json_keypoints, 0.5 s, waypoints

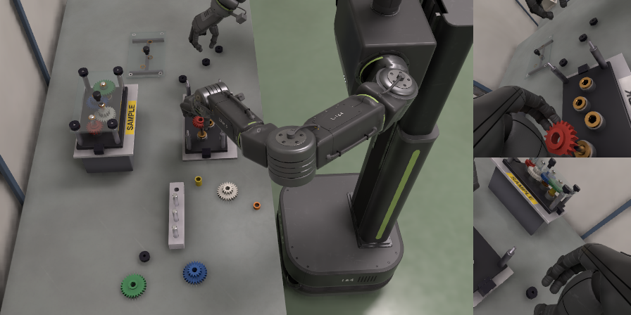R 481 -165 152, 0 0 -100, 98 18 0, 20, tips 13 23 105, 20 55 105, 6 56 105, -8 34 55, -18 33 50. L 501 67 98, 0 0 -100, -50 87 0, 37, tips 13 -14 105, 20 -63 105, 5 -63 105, -8 -36 47, -18 -35 42. Base. Camera 457 1000 1173, -3 -60 -80, -100 5 0
{"right": {"points": [480.5, -165.4, 271.9, 461.0, -168.4, 151.9, 500.3, -161.3, 152.0], "thumb": [12.7, 22.9, 104.6], "index": [20.1, 55.4, 105.1], "middle": [5.5, 55.6, 105.3], "ring": [-8.1, 33.6, 55.4], "little": [-18.3, 32.6, 49.8]}, "left": {"points": [500.6, 67.1, 218.1, 486.9, 91.4, 98.0, 515.1, 42.2, 98.2], "thumb": [13.0, -13.6, 104.7], "index": [20.2, -62.5, 105.5], "middle": [5.2, -63.3, 104.9], "ring": [-8.3, -35.7, 46.7], "little": [-18.2, -35.1, 42.4]}, "base": [0.0, 0.0, 0.000]}

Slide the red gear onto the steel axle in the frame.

{"right": {"points": [480.4, -165.4, 272.0, 460.8, -168.3, 152.0, 500.2, -161.3, 152.1], "thumb": [12.7, 22.8, 104.7], "index": [20.1, 55.4, 105.8], "middle": [5.5, 55.6, 105.5], "ring": [-8.1, 33.6, 55.5], "little": [-18.1, 32.6, 49.9]}, "left": {"points": [500.7, 66.8, 174.4, 491.0, 84.5, 54.3, 511.6, 48.6, 54.5], "thumb": [14.0, -23.9, 103.6], "index": [19.3, -56.3, 104.5], "middle": [5.2, -59.7, 104.0], "ring": [-8.5, -35.3, 47.0], "little": [-17.6, -34.3, 43.0]}, "base": [0.0, -0.1, 0.000]}
